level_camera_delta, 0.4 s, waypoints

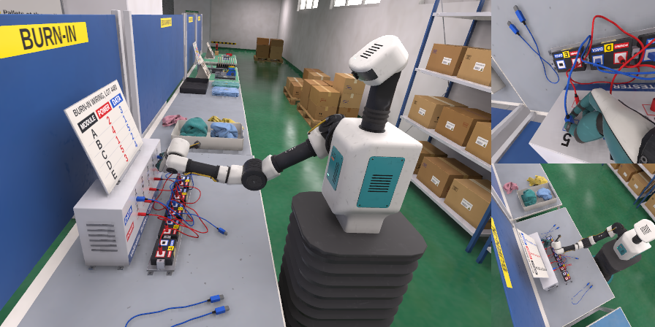R -333 593 1199, -68 7 73, 9 100 -1, 0, tips 17 37 124, 16 57 126, 7 45 63, -10 43 55, -22 42 51. Base. Camera 1619, 3 44 90, 100 -8 0

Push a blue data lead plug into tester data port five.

R504500500500499501500t502530485i507466482m500500500r499500500l501499501 B500500500
